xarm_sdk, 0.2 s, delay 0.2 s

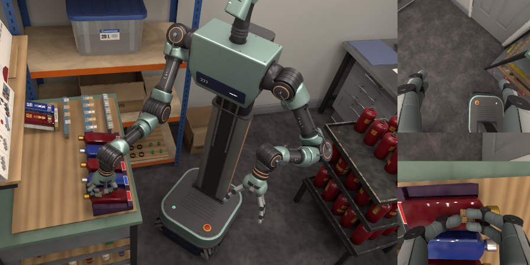R 621 -217 83, 15 -14 -98, 73 -65 20, 6, tips 0 -12 129, 12 11 129, -12 11 130. L 421 311 212, 43 0 -90, 0 -100 0, 126, tips 0 75 145, 12 -74 147, -12 -74 147. Base. Camera 1209 422 1331, -65 -29 -71, -52 85 13
right.set_servo_cartesian([620.8, -217.1, 83.2, 168.3, 0.3, 48.1])
right.set_gripper_position(39)
right.move_thumb(0.0, -12.2, 129.1)
right.move_index(11.5, 10.7, 129.5)
right.move_middle(-11.5, 10.7, 129.6)
left.set_servo_cartesian([421.1, 310.7, 212.0, 179.8, -25.7, 0.2])
left.set_gripper_position(850)
left.move_thumb(0.0, 75.1, 145.4)
left.move_index(11.5, -74.1, 146.5)
left.move_middle(-11.5, -74.1, 146.5)
base.move(0.0, 0.0, 0.0)

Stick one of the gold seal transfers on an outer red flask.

right.set_servo_cartesian([620.1, -216.4, 81.6, 168.2, 0.3, 48.1])
right.set_gripper_position(122)
right.move_thumb(0.0, -16.7, 129.4)
right.move_index(11.5, 18.3, 130.9)
right.move_middle(-11.5, 19.3, 131.0)
left.set_servo_cartesian([421.4, 310.7, 211.9, 179.9, -25.6, 0.2])
base.move(0.0, -0.1, 0.0)
